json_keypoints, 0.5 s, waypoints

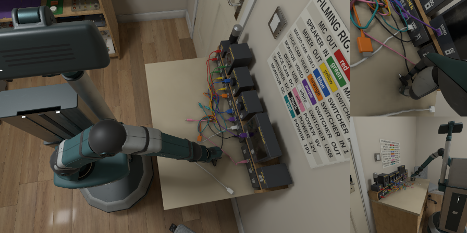R 122 593 16, 24 5 -97, -21 98 0, 10, tips 15 30 124, 15 66 126, 7 43 74. Base. Camera 260 352 996, -37 10 -92, 17 98 4
{"arm": {"points": [93.2, 587.4, 132.0, 124.9, 578.7, 15.6, 118.7, 607.9, 15.6], "thumb": [15.0, 29.7, 124.1], "index": [14.8, 65.7, 126.0], "middle": [6.5, 43.5, 74.3]}, "base": [0.0, 0.0, 0.000]}

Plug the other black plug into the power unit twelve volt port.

{"arm": {"points": [93.2, 587.7, 130.8, 124.0, 583.1, 14.4, 119.6, 603.8, 14.4], "thumb": [15.1, 35.3, 124.2], "index": [15.8, 58.0, 124.9], "middle": [6.4, 43.6, 73.9]}}
